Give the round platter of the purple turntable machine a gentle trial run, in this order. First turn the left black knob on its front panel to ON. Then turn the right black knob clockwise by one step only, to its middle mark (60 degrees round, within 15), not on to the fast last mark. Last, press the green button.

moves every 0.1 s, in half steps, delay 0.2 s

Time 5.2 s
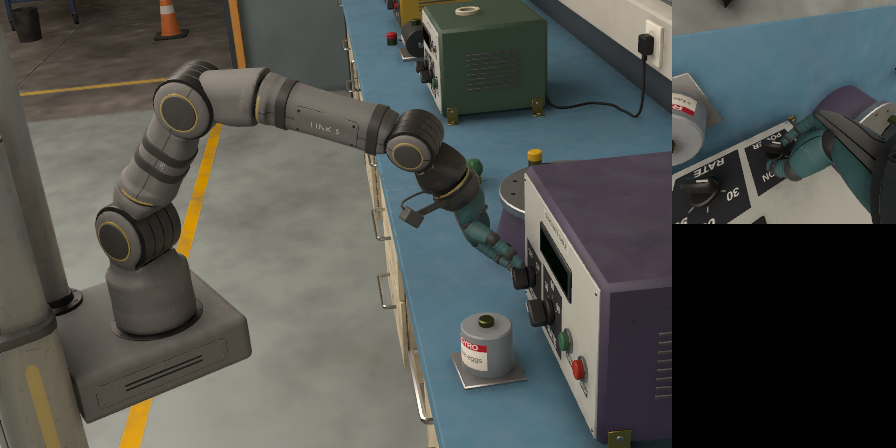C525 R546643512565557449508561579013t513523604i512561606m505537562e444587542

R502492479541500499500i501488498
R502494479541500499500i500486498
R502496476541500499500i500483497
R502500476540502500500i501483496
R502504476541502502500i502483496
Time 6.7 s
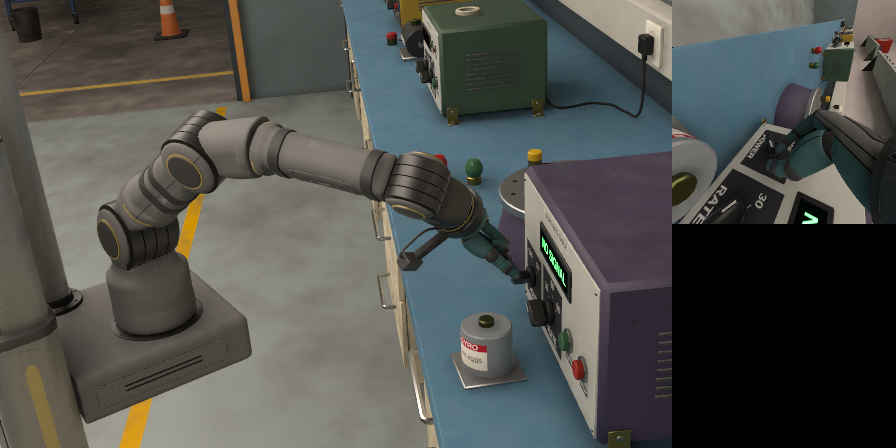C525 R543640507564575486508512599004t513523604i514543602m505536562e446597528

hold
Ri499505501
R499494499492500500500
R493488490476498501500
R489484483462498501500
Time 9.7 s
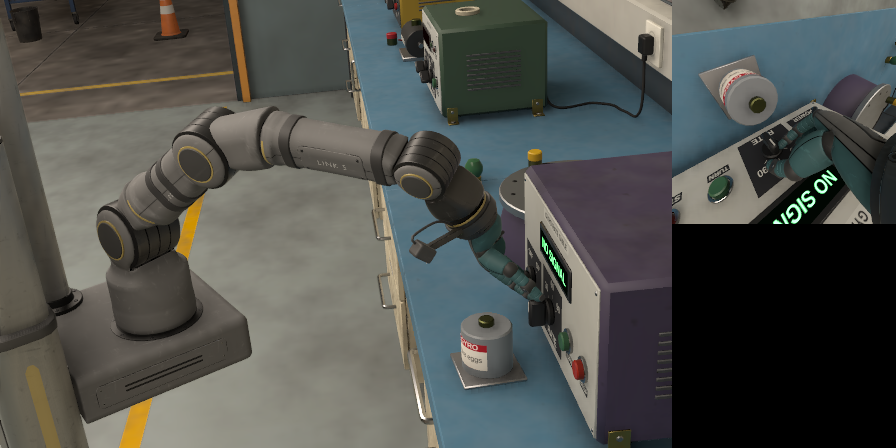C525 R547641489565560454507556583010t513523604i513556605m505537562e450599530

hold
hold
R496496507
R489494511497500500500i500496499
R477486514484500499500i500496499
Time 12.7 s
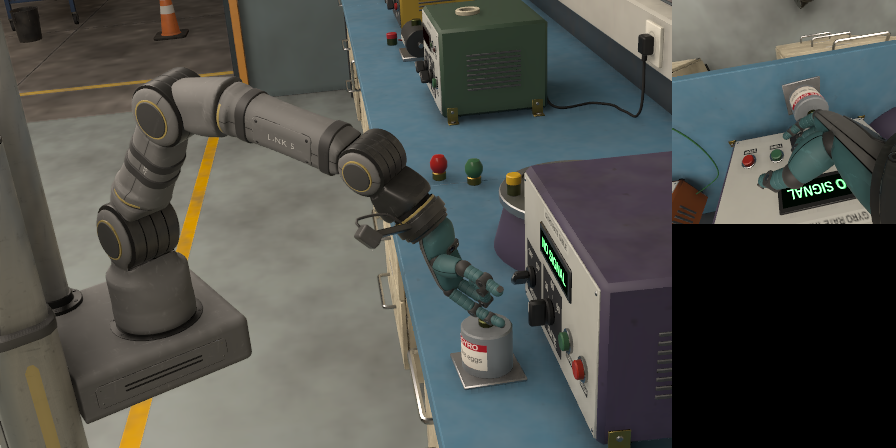C525 R529631473566530431509588547046t513499605i512580605m505537562e434583540

Rt500495499i500505499
hold
hold
hold
hold
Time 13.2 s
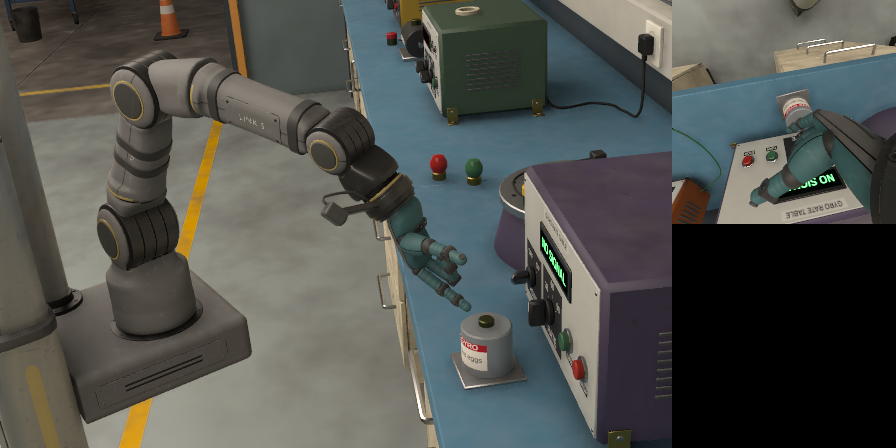C525 R524627475566530431509588547061t512489603i513590604m505537562e430580543

hold
hold
R503498503
hold
hold
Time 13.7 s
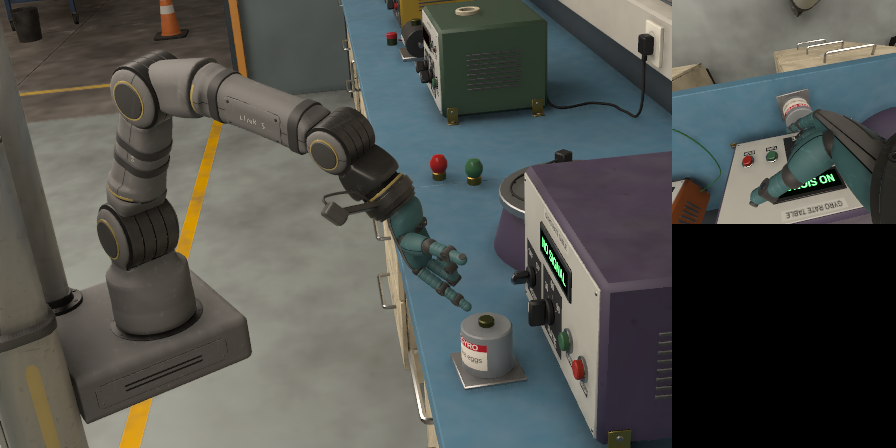C525 R524627476566530431509588547061t512489603i513589604m505537562e430580543

hold
hold
hold
hold
hold
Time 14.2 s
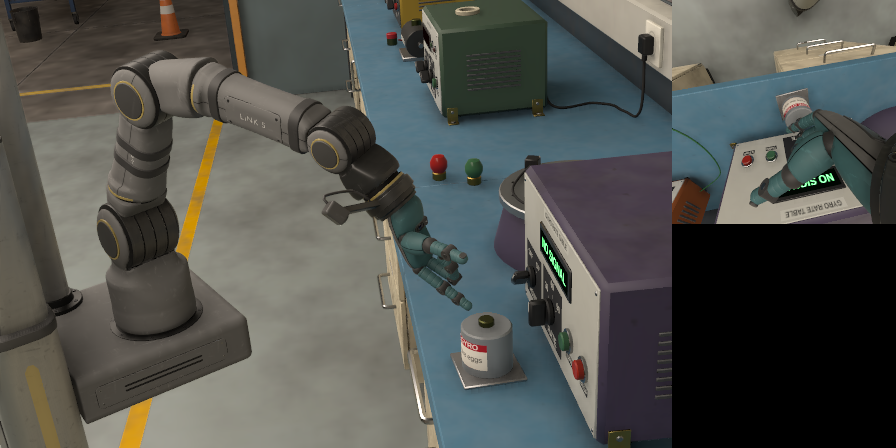C525 R524627476566530431509588547061t512489603i513589604m505537562e430580543

hold
hold
hold
hold
hold
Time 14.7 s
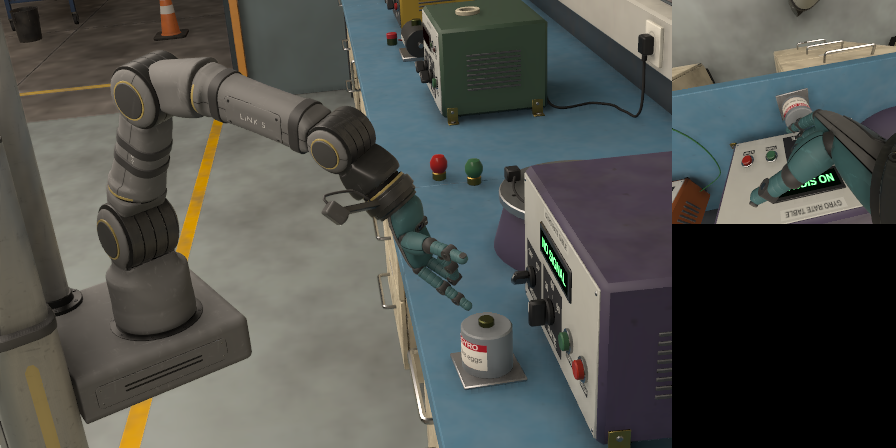C525 R524627476566530431509588547061t512489603i513589604m505537562e430580543

hold
hold
hold
hold
hold
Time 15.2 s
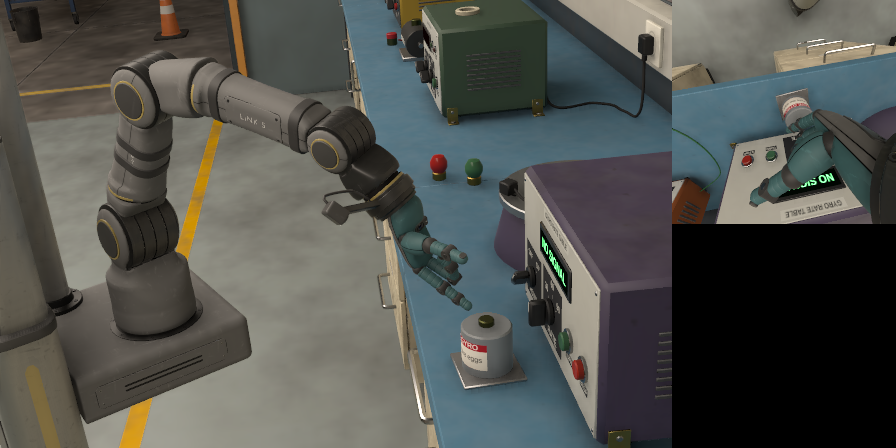C525 R524627476566530431509588547061t512489603i513589604m505537562e430580543

hold
hold
hold
hold
hold
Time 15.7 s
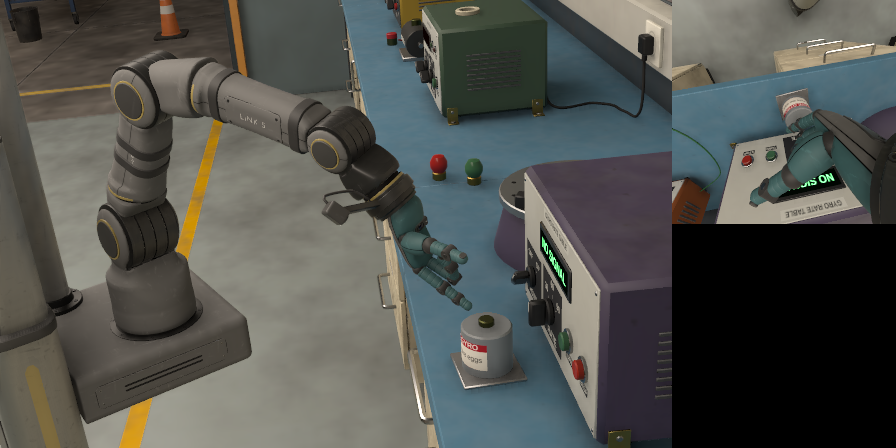C525 R524627476566530431509588547061t512489603i513589604m505537562e430580543

hold
hold
hold
hold
hold
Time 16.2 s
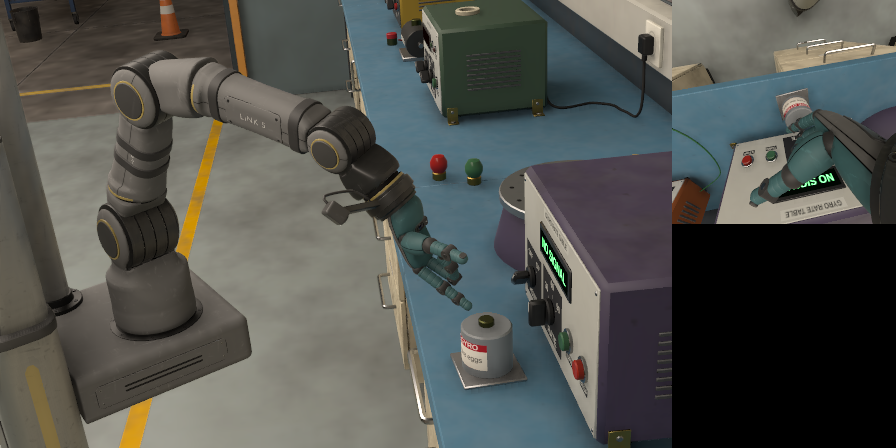C525 R524627476566530431509588547061t512489603i513589604m505537562e430580543

done
